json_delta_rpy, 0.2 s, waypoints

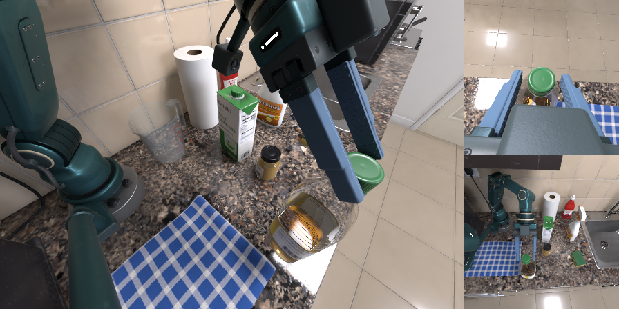R 202 -380 1186, -3 -71 -71, -100 4 0, 51. Camera 58 -350 1311, 48 42 -77, 66 -75 0

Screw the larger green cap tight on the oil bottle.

{"arm": {"position": {"x": -1.7, "y": 0.7, "z": 0.0}, "rotation": {"roll": 0.1, "pitch": -0.2, "yaw": 21.9}}}
